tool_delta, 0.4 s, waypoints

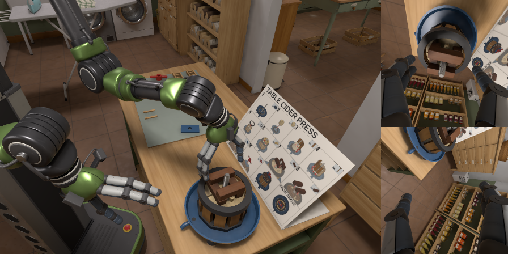R -118 479 273, 76 64 -9, 63 -77 -7, 126, tips 0 -75 146, 12 74 147, -12 74 147. L 95 546 447, 8 96 -25, 86 5 50, 111, tips 0 64 146, 12 -64 147, -12 -64 147. Base. Camera 773, 0 67 74, 100 -1 0

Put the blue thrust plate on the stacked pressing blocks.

R500500500t500500500i500500500m500500500 L505505486508455432501t500500500i500500500m500500500 B500500500
